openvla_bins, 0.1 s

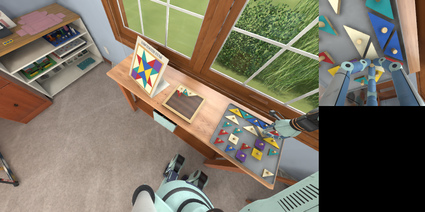R 641 158 630, 0 45 89, 100 1 -1, 7, tips 0 -12 146, 10 6 146, -10 6 146. Base. Camera 689, 0 -44 -90

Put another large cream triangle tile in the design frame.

121 122 123 128 126 123 0 128 128 128 128 128 128 128 128 128 128 128 128
